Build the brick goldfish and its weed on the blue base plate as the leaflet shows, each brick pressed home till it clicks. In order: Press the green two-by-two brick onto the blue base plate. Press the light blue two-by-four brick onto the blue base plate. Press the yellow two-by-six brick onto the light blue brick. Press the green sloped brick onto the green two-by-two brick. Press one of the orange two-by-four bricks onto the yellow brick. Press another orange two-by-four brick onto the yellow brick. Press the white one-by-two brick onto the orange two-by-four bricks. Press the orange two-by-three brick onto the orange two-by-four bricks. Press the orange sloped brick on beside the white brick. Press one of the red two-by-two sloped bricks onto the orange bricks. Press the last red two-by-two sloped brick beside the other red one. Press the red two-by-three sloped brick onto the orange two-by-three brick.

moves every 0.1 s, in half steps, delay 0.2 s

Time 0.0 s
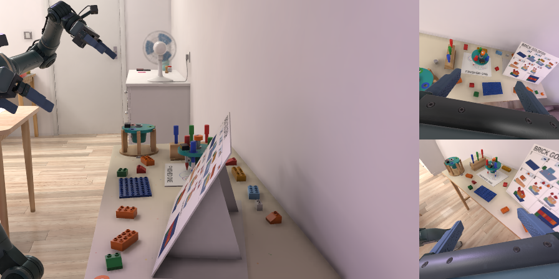C514 R402545485545560566587488453110e337570423 L418519609577560482492481402110e338524672

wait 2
Le510510499
hold
Le512514500
hold
Le510510499
hold
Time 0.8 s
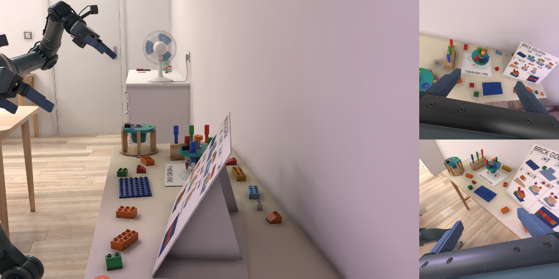C514 R402545485545560566587488453110e337570423 L418519609578560482492481402110e340526672

Le510510499
hold
hold
Le504506500
hold
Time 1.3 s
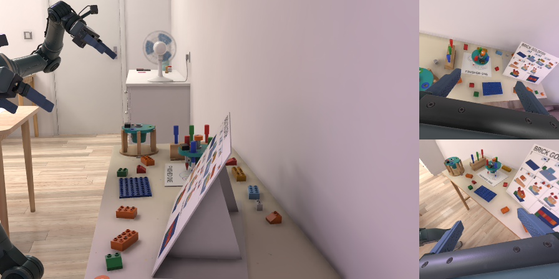C514 R402545485545560566587488453110e337570423 L418519609577561482492481402110e342528671

hold
Le504504500
hold
Le510506499
hold
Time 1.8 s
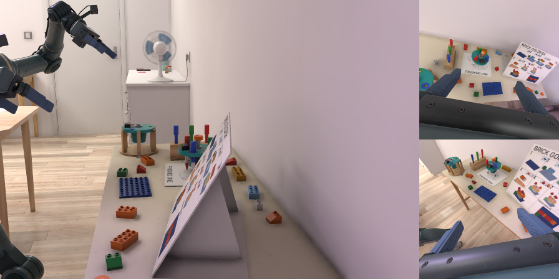C514 R402545485545560566587487453110e337570423 L418519609578560482492481402110e343529671

hold
hold
hold
hold
B504502499
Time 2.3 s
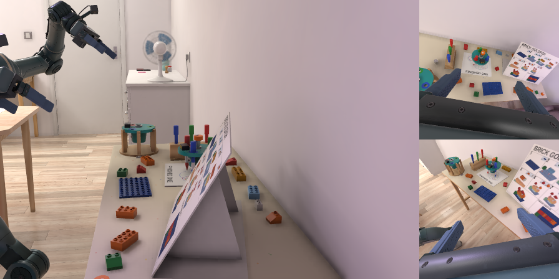C514 R402545485545560566587488453110e337570423 L418519609577561482492481402110e344530671

B513505498
B526510496
B537515494
B547519492
B554521491
B558523491
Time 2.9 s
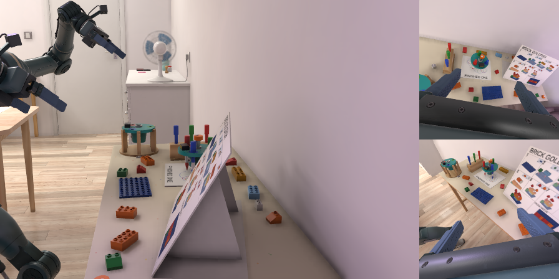C514 R411545486545560566587487452110e346570425 L429519610577560481491481402110e355530672

B560523491
B559523490
B555522491
B549520492
B541516493
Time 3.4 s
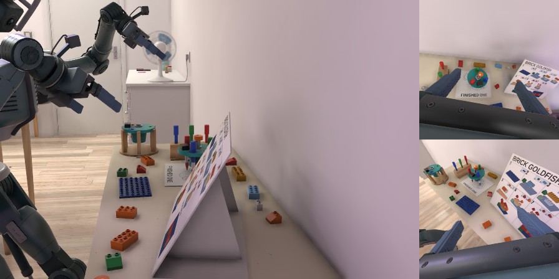C514 R445545488548561564585488448110e380570430 L467519611576561478487481403110e399530677

B531512495
B519507497
hold
hold
B500500500
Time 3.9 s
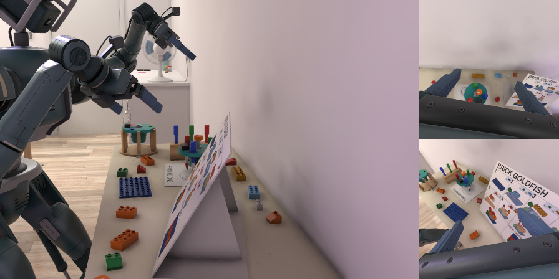C514 R462545489549561563584488447110e393570431 L487519611576561476485481403110e416530678

hold
L503502502
L501502506500498500500
L500504507499496502500
L503506511
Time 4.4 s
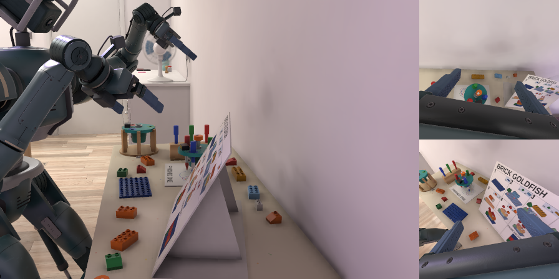C514 R462545489549560563584488447110e393570431 L487519611576561476485481403110e417530678

L503508514501496503500
L502508515501494503500
L504510517498494503500
L504514519498492503500
L505516522500492504500
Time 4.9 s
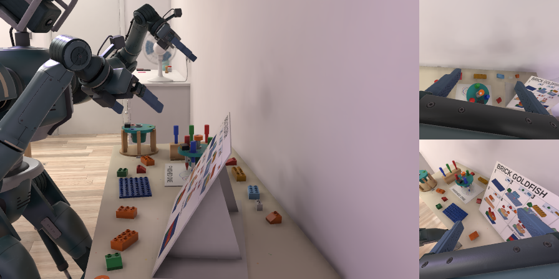C514 R462545489549560563584488447110e393570431 L487521614576562479489480403110e416531678

L505518522499492506500
L505518522497492505500
L505522522497492505500
L504524519496494507500e491514504
L505526518496494507500e493514503
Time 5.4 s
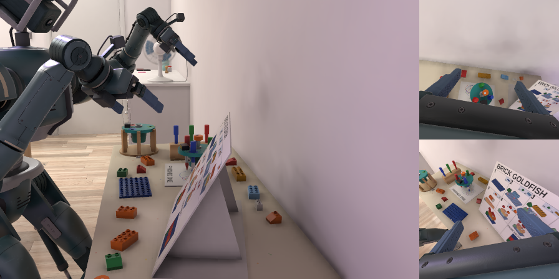C514 R462545489549560563584488447110e393570431 L489525620574565483497478403110e414534679

L505528515496494507500e494512501
Re501500503 L507528511495494508500e512528496
L507528507496496510500e520534494
L510536499496496510500e527540491
L514548492494498513500e531542489
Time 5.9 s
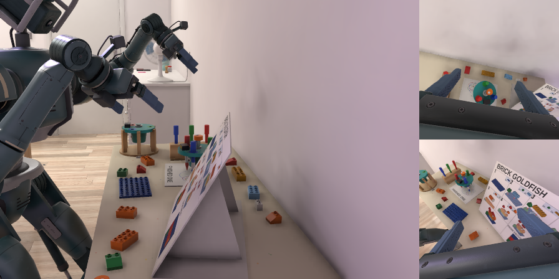C514 R462545489549561563584488447110e394570432 L490531624571569485504474403110e412537680

L515550483494500513500e536538485
L515548476496502514500e538534484
L514538474498504511500e537524483
L510528473500506507500e527512486
L508524472503506507500e526506488
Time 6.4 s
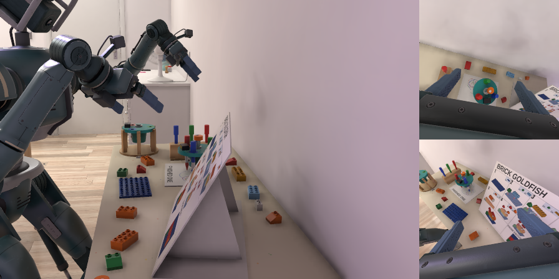C514 R462545489549560563584487447110e393570432 L492540623566573483508471405110e417545678

L509520470503506507500e530504486
L510518469503506507500e535506482
L509516468504506505500e532500482
L507512467507506504500e531494484
L507510467508506503500e527490486
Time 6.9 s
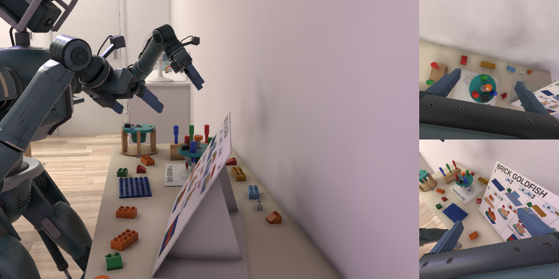C514 R462545489549561563584487447110e393570432 L495546615559578482504474403110e427547673

L507508469509506501500e529490483
L506506471511506502500e528486485
L504504474511506502500e527482484
L503502476509506501500e519480488
L503502480510504499500e520482487
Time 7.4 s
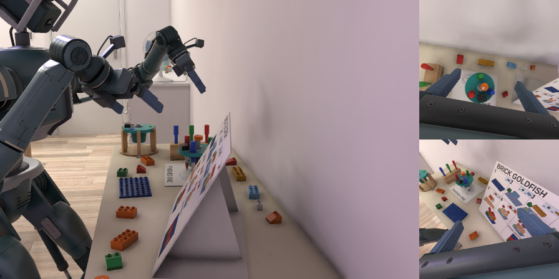C514 R462545489549561563584487447110e393570432 L497548607557581485500482402110e434545670

Re499498497 L505500484510502499500e517480487
L504498486510502499500e516482489
L503496488510502499500e514478492
L501498491510502499500e511480493
L503498492508502498500e510486495
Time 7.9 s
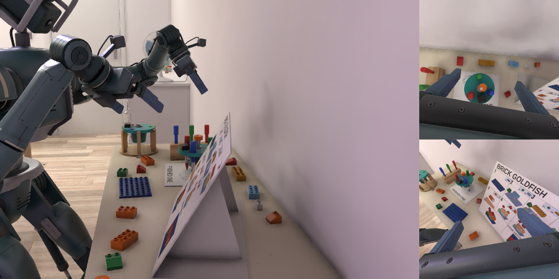C514 R462545489549560563584488447110e393570431 L498548602557582491496492400110e439539666

Re497500501 L501498494507502500500e506486494
L502500497506500499500
L503498499506500499500
L501498498
Le500494500
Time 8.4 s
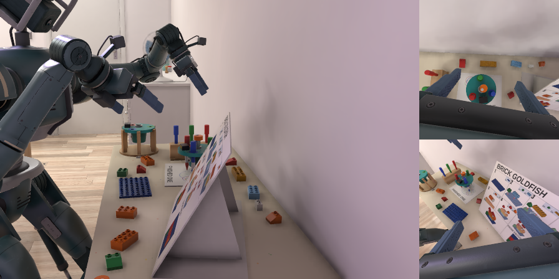C514 R462545489549560563584488447110e393570431 L498548600557582496496499400110e441536664

hold
hold
hold
hold
R493504519499496502500
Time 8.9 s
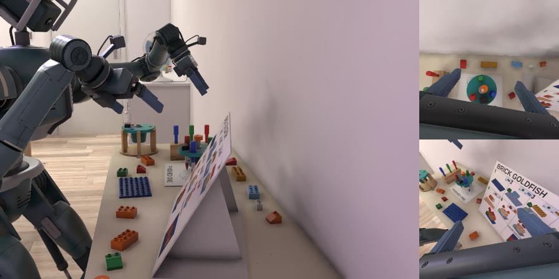C514 R462545489549560563584487447110e393570431 L499548600557582497495500400110e441535664

R486510541497492505460
R479518564496488507460
R472524579496486507460
R466526592494486506460
R464528598494486506462
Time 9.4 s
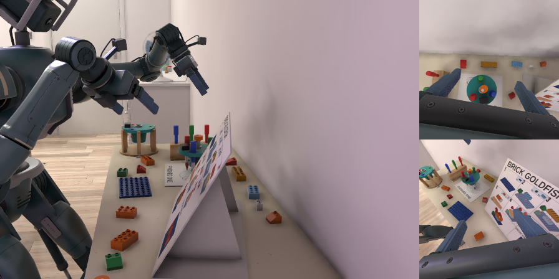C514 R458548501541564565588490454086e397570434 L499548600557582497495500400110e441535664

R462530602493484507500e552512542
R463532600493484507500
R463534597493486507500
R463536597494486506500
R464538595492486505500
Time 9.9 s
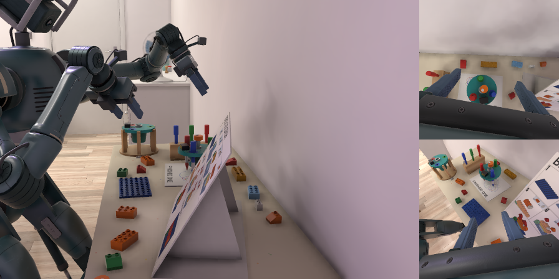C514 R449556525530570565593492465048e408572443 L499548600557582497495500400110e442536664

R465542594492486505500
R466546592492486505500
R467550590494488506500
R471554588494488506500
R472560586494488506500
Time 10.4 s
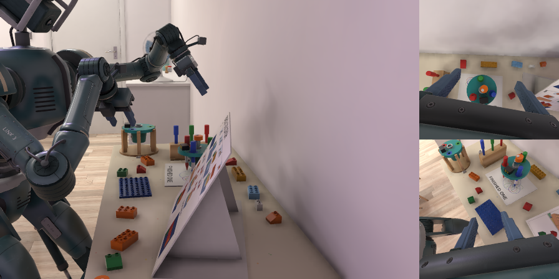C514 R439569553517576562598495479048e421575462 L499548600557582497495500400110e442536664

R476564584495488504500e508530566
R477566582496490502500
R478570581496490502500
R480572577496490502500
R483570569496490502500
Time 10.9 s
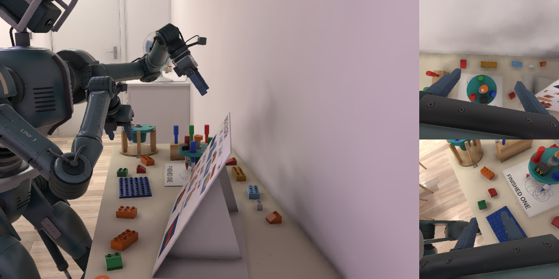C514 R433584573509579560599498488048e424580476 L499548600557582497495500400110e442536664

R486566560496490502500
R489558547498492503500
R495548535499496502500
R497534520
R498522511500498500500
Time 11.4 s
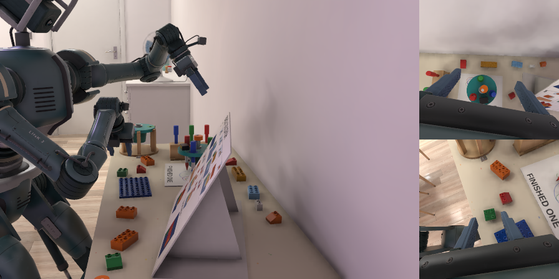C514 R429603590501582558600500497048e422586490 L499548600557582497495500400110e442536664

R500512504
hold
hold
hold
R501514503
R500532507498502499500
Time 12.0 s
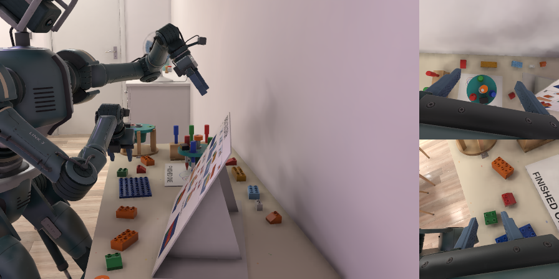C514 R429606592501582558600500498048e421587490 L499548600557582497495500400110e442536664

R499544509
R499546513
R501540510
R500528507
R501516503
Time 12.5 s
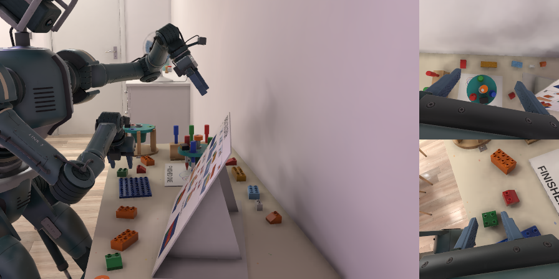C514 R429614594502582557600500497048e419590491 L499548600557582497495500400110e442536664

hold
R500500500
R500500500500500500460
R500500500500500500460
R500500500500500500460
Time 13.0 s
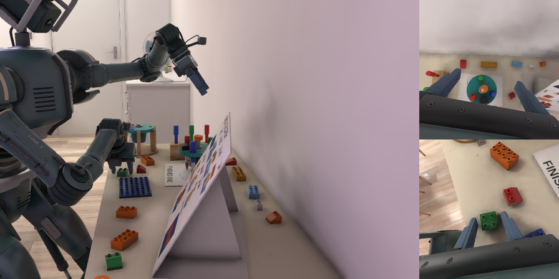C514 R429618595502582557600500497048e418591491 L499548600557582497495500400110e442536664

R500500500500500500465
hold
hold
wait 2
R500484500e501500503
R500468496500498500500e506494501
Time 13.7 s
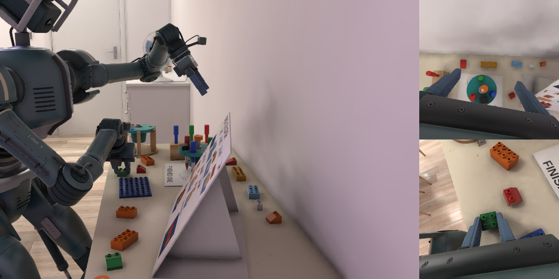C514 R429618595502582557600500497030e418591491 L499548600557582497495500400110e442536664

R503460483500490500500
R507458467500484500500
R512460451502480501500
R513470442502480501500
R513488445502480501500
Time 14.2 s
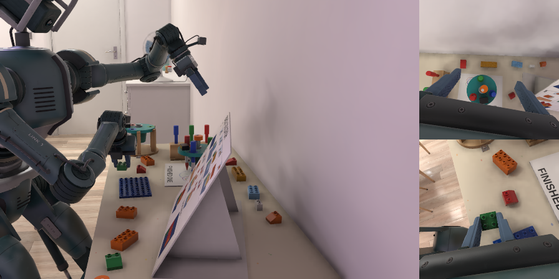C514 R429610591498582557600500503030e420588489 L499548600557582497495500400110e442536664

R511504455500482500500
R507514474498488499500
R502516489497494501500
hold
R500504500
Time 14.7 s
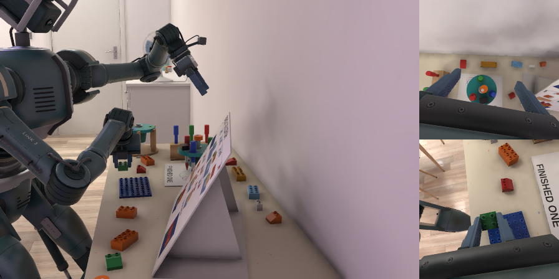C514 R432608579489582557598500519030e421585478 L499548600557582497495500400110e442536664

hold
hold
R501512498493500503500
R502522497487500506500
R501526498486500508500
R500522500489500507500
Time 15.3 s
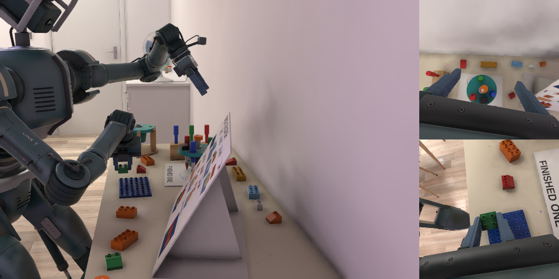C514 R432611578487584553598503520030e422584480 L499548600557582497495500400110e442536664

R500516500
R500512500
R503506502499500502500
R504504505500500500500
R502506504505502496500
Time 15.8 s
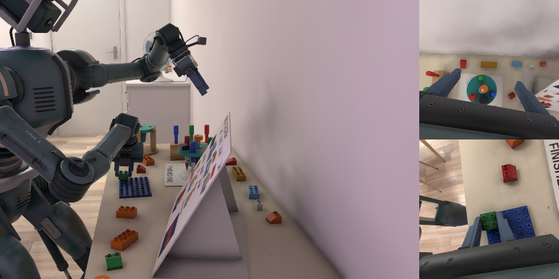C514 R432615578483586548598508520030e422584481 L499548600557582497495500400110e442536664

R500508500511502493500
R499512497513500491500
R500516496509500494500
R500516496
hold
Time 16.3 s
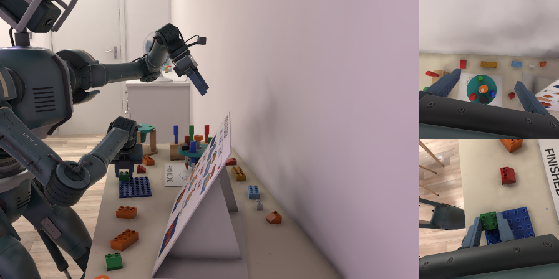C514 R433616579487583554598503520030e420586479 L499548600557582497495500400110e442536664

hold
R499508497 L510514488
R500502500497500501514 L524528473500500500488
L538544455
R500498500 L546554446499498497500e537514464
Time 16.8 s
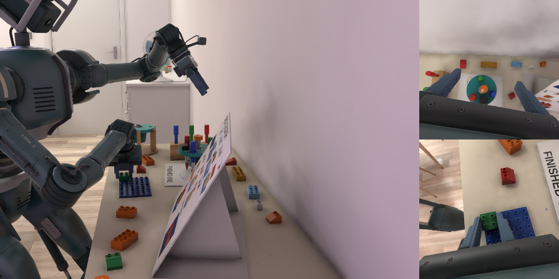C514 R433616579488582556598501519030e419587478 L500550598557582497495500400110e444537662

R500482496 L551564438
R505462489500502500500 L553568434500498500500
R513450472500510500500e503488480 L554574432500500504500
R520444456500520500500 L554574432500500504500
R528440440500526500500 L553576434500498504500
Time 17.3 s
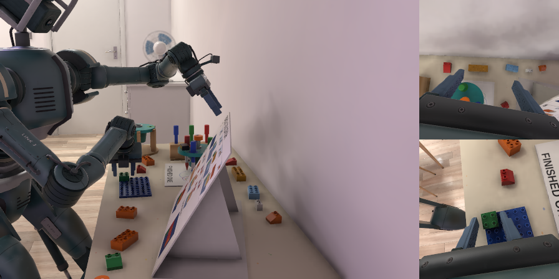C514 R433613578489583555598501519044e420586477 L511564584558582498497500400098e453541652

R537440429500528500500 L549578436501498506500
R540442421501530498500 L546580437500498507500
R541444419502530501500 L545582439500500507500
R542446418502530501500 L542580444499500506500
R543450416500530500500 L536574450500500504500
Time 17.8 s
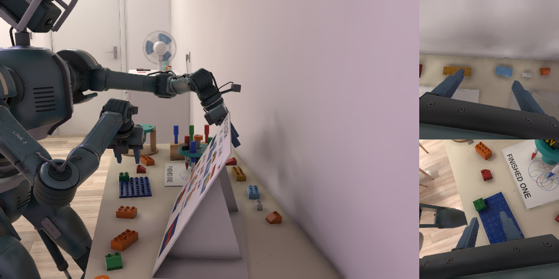C514 R441597561502582557600500496044e419581464 L525584567553585499498501400098e462549634

R542452413500530500500 L529564461500498504500
R542454413500530500500 L523552472
R544456412500530500500 L515538483
R545460410500532500500 L507526493
R545464410500532500500 L503512499
